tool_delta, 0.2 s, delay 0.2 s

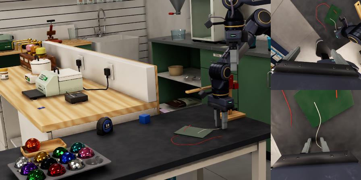R 314 558 1618, 0 100 0, -49 0 87, 30. L 328 272 1422, 0 100 0, 28 0 96, 110. Camera 575, -2 23 97, 100 7 0

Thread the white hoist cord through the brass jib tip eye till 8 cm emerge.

R500500504 L500500500500500500500
